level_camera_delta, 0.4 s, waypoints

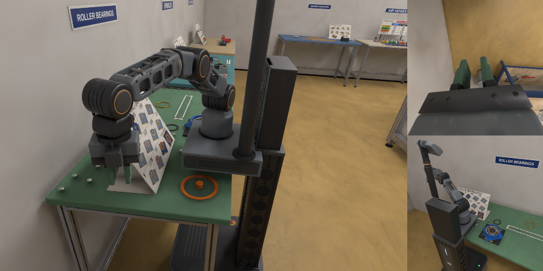R -173 373 466, 1 100 1, 99 -1 17, 24. Base. Camera 677, 2 49 87, 100 -5 0

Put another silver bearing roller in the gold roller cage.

R503499500500500500500 B411500501
